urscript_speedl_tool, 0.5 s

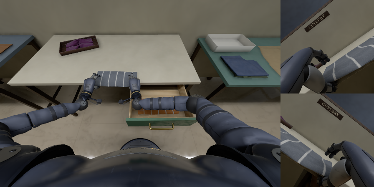R -66 554 466, -13 62 78, -10 -79 61, 61, tips 15 9 125, 23 85 126, 6 85 126, -10 40 66, -21 39 59. L -319 552 465, 9 62 78, -7 79 -61, 59, tips 15 -10 125, 24 -85 126, 6 -84 125, -10 -40 66, -22 -39 59. Base. Head 0 57. Camera 1403, 0 84 54, 100 0 0

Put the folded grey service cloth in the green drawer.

speedl(in_tool([0.001, 0.014, -0.030, 0.07, 0.01, 0.01]), a=5) # right
rq_move(135) # right
set_thumb([0.000, 0.010, 0.000]) # right
set_index([0.000, -0.015, 0.000]) # right
set_middle([0.000, -0.017, 0.000]) # right
set_ring([0.000, 0.000, 0.000]) # right
set_little([0.000, 0.000, 0.000]) # right
speedl(in_tool([0.000, -0.014, -0.029, -0.06, -0.01, 0.01]), a=5) # left
rq_move(136) # left
set_thumb([0.000, -0.011, 0.000]) # left
set_index([0.000, 0.017, 0.000]) # left
set_middle([0.000, 0.015, 0.000]) # left
set_ring([0.000, 0.000, 0.000]) # left
set_little([0.000, 0.000, 0.000]) # left
set_base([0.000, 0.000, 0.000])
set_head([0.00, 0.00])
